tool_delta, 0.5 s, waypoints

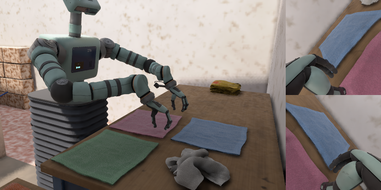R 79 363 904, 2 100 -1, 94 -2 -33, 34, tips 13 16 104, 18 63 105, 3 62 106. L 189 362 1137, 2 100 -1, -85 2 53, 34, tips 12 -16 105, 18 -63 106, 3 -63 106. Base. Camera 1214, 0 25 97, 100 -1 0

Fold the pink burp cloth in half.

R499500534500500502499t500500500i500500500m500500500 L501500535500500498501t500500500i500500500m500500500 B500500500
